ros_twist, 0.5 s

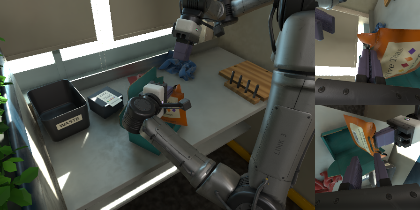R 340 90 361, -3 45 -89, -4 89 45, 25. L 343 172 274, 13 -98 -17, -10 15 -98, 2. Camera 46 661 683, 43 -64 -64, -83 -56 1

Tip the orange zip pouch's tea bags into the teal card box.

right_twist: {linear: {x: 0.000, y: 0.000, z: 0.000}, angular: {x: 0.00, y: 0.00, z: 0.00}}
right_gripper: {position: 0.025}
left_twist: {linear: {x: -0.007, y: -0.063, z: 0.004}, angular: {x: -0.20, y: -0.14, z: -0.13}}
left_gripper: {position: 0.000}
